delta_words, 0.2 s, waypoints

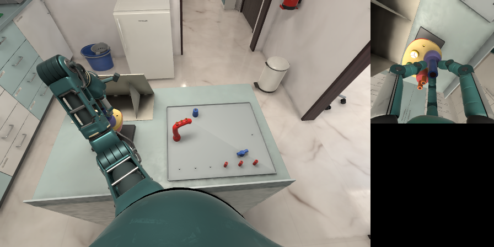R -306 508 420, 1 100 -1, 1 -1 -100, 28, tips 0 -22 152, 20 11 152, -19 11 152. Base. Head -5 54. Camera 1602, 0 81 58, 100 0 0

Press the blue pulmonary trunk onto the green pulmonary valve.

R right 0 open 3t500499500i501501500m499501501 B500500500 E501500
